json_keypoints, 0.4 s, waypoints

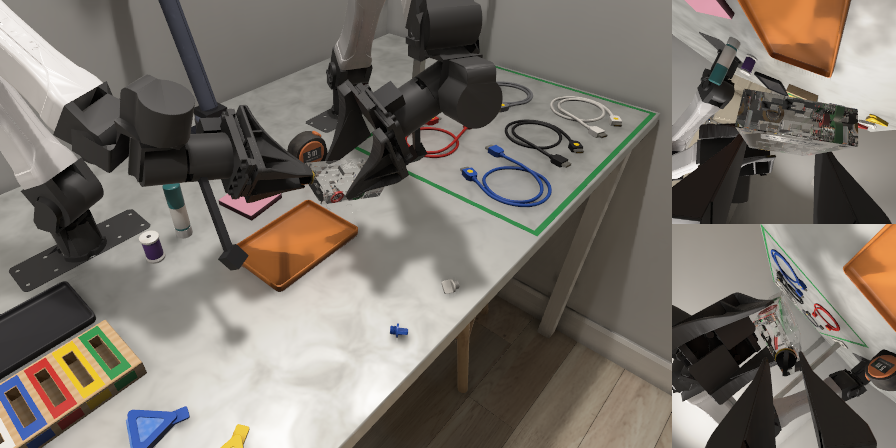R 327 -78 140, 26 93 -24, -52 -8 -85, 27. L 352 -23 126, -38 -81 -45, 92 -29 -25, 60. Camera 738 -427 513, -54 54 -64, 72 69 -2
{"right": {"points": [296.0, -190.3, 169.4, 339.1, -76.2, 160.1, 314.7, -79.9, 120.0]}, "left": {"points": [397.1, 74.5, 180.3, 388.8, -34.4, 116.5, 315.2, -11.3, 136.4]}}

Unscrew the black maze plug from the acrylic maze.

{"right": {"points": [294.5, -190.4, 167.7, 341.7, -76.8, 161.5, 309.4, -79.6, 115.8]}, "left": {"points": [397.0, 74.5, 180.3, 384.0, -32.8, 117.8, 319.8, -12.8, 135.3]}}
